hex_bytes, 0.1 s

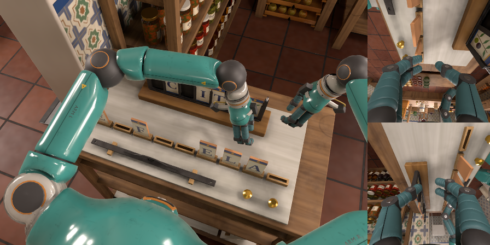R 292 734 454, -32 94 12, -35 0 -94, 25, tips 0 -22 145, 12 21 147, -12 21 146. L 170 753 400, 31 94 -14, 35 3 93, 26, tips 0 22 145, 12 -21 147, -12 -21 147. Base. Camera 941, -2 86 50, 100 2 0

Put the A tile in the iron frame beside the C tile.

800800800800800800CC380080080080080080080080080078875187F7F17F4806CB6800800800800800800800800800800800800
